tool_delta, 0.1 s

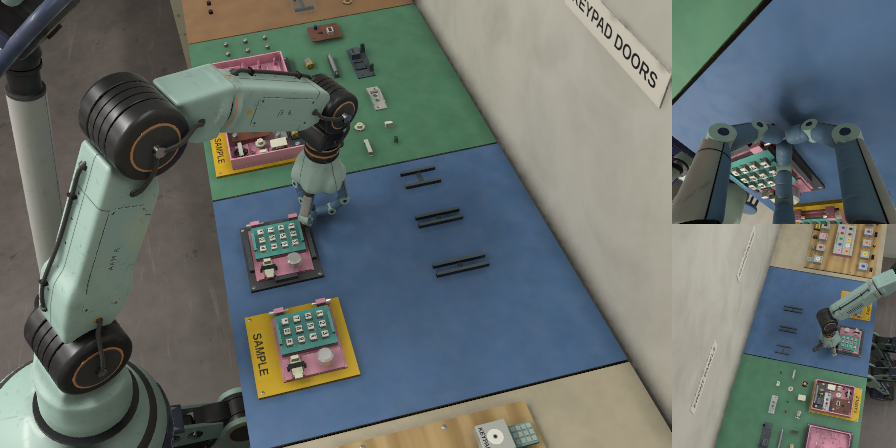R -98 921 859, -17 99 -3, 62 9 -78, 5, tips 0 -9 133, 9 5 132, -10 6 132. Base. Camera 936, -5 74 67, 100 6 0

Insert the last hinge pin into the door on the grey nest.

R497499500500500500495t500505496i495497496m507495494 B500500500
